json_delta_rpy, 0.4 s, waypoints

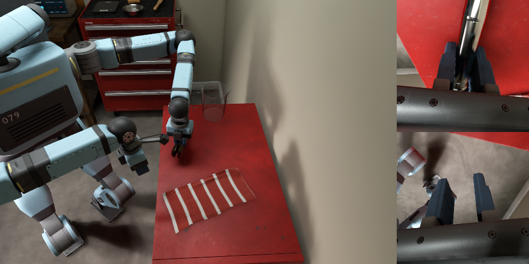R 566 128 139, 6 14 -99, 92 -39 1, 28. L 515 355 43, -1 0 -100, 85 53 0, 20. Camera 1067 -149 826, -48 53 -70, 74 67 0

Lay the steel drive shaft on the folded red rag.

{"right": {"position": {"x": -0.4, "y": -0.3, "z": 0.3}, "rotation": {"roll": -0.1, "pitch": 0.0, "yaw": 0.0}}, "left": {"position": {"x": 0.3, "y": -0.3, "z": 34.7}, "rotation": {"roll": -0.2, "pitch": -0.2, "yaw": 0.0}, "grip": 0.00}}
